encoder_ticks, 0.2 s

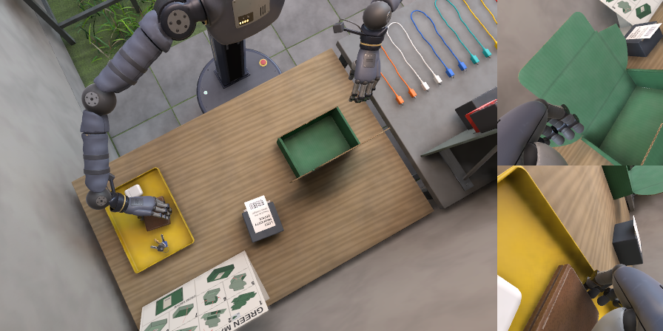R joints 37 74 -53 48 141 -67 -138, 490 -616 20, 49 -8 -87, 21 98 3, 91, tips 15 -5 124, 21 101 125, 4 100 125, -12 96 121, -28 97 106. L joints 86 72 -81 134 64 -55 40, 465 185 223, 16 -9 -98, -85 50 -18, 68, tips 15 -5 124, 21 -88 125, 4 -88 125, -12 -88 122, -28 -89 109. Torso joints 677. Base. Camera 658 -304 1174, -14 7 -99, 48 88 0
2465,2887,1450,2589,3656,1290,472,91,15,-5,124,21,101,125,4,100,125,-12,96,121,-28,97,106,3023,2864,1126,3574,2775,1417,2504,68,15,-5,124,21,-88,125,4,-88,125,-12,-88,122,-28,-89,109,677,0,0,2048

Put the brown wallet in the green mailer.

2465,2887,1450,2589,3656,1290,472,72,15,20,126,20,89,127,4,96,126,-13,95,121,-28,96,106,3023,2864,1126,3574,2775,1417,2504,67,15,-5,124,21,-88,125,4,-89,125,-12,-88,122,-27,-90,109,677,0,0,2048
